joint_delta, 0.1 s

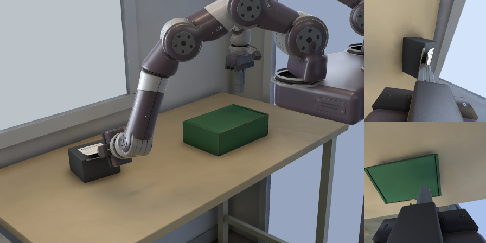R joints -16 50 -5 110 0 25 18, 451 -75 947, 0 0 -100, -4 -100 0, 0. L joints 52 61 41 59 -72 -58 109, 508 471 876, 89 -17 -42, 42 -8 91, 0. Torso joints 789. Base. Camera -543 1196 1426, 66 -66 -35, -71 -70 -3

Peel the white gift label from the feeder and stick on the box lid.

R501500500500501500498500 L488459500527504510513499 B500500500
